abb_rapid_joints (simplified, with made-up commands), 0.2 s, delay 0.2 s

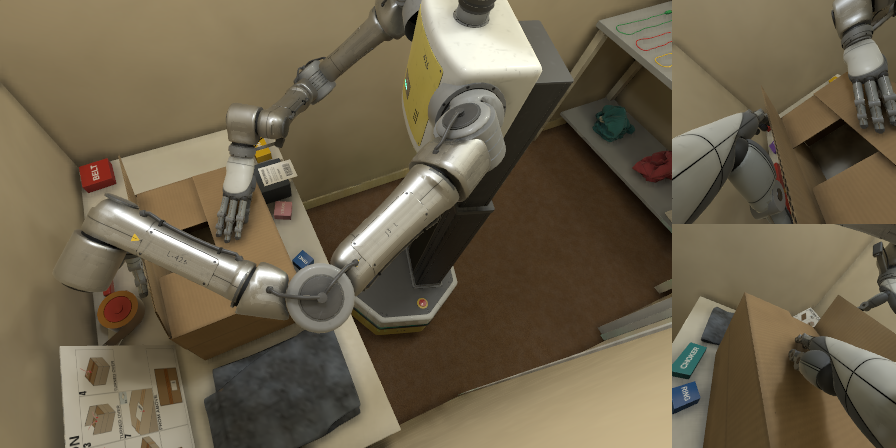R joints 40 12 -48 106 45 -70 -3, 550 138 1022, 4 15 -99, 27 95 15, 39, tips 30 104 101, 29 155 105, 5 164 112, -19 156 105. L joints 61 55 -41 75 99 -75 -42, 743 315 1151, 1 0 -100, -37 93 0, 104, tips 6 39 114, 22 -143 111, 6 -142 112, -11 -143 108. Torso joints 876. Base. Camera 383 680 1886, -6 -49 -87, -100 8 2
T_ROB_R: MoveAbsJ [39.9,12.3,-47.6,105.8,44.7,-70.0,-2.8], v10, fine, tool0;
T_ROB_R: g_MoveTo 39.0;
T_ROB_R: Set_thumb [30.4,104.5,101.2];
T_ROB_R: Set_index [28.9,155.0,104.6];
T_ROB_R: Set_middle [4.7,164.4,111.6];
T_ROB_R: Set_ring [-18.6,156.2,105.4];
T_ROB_L: MoveAbsJ [61.0,55.1,-40.7,75.2,98.9,-75.3,-42.2], v10, fine, tool0;
T_ROB_L: g_MoveTo 103.7;
T_ROB_L: Set_thumb [5.7,39.4,114.5];
T_ROB_L: Set_index [21.9,-143.0,110.7];
T_ROB_L: Set_middle [6.0,-142.3,111.9];
T_ROB_L: Set_ring [-11.4,-143.1,108.1];
Set_torso [875.7];
Set_base [0.0,0.0,0.0];

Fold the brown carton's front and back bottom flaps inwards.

T_ROB_R: MoveAbsJ [40.0,12.1,-47.7,105.5,44.4,-70.4,-2.5], v10, fine, tool0;
T_ROB_R: g_MoveTo 41.0;
T_ROB_R: Set_thumb [29.3,101.3,104.4];
T_ROB_R: Set_index [28.8,155.0,104.6];
T_ROB_R: Set_middle [2.7,162.4,113.6];
T_ROB_R: Set_ring [-18.7,156.4,105.2];
T_ROB_L: MoveAbsJ [60.1,55.6,-40.6,77.0,99.2,-75.2,-41.6], v40, fine, tool0;
T_ROB_L: Set_thumb [5.7,39.8,114.1];
T_ROB_L: Set_index [25.9,-142.0,111.7];
T_ROB_L: Set_middle [6.0,-141.6,112.6];
T_ROB_L: Set_ring [-11.3,-142.7,108.6];
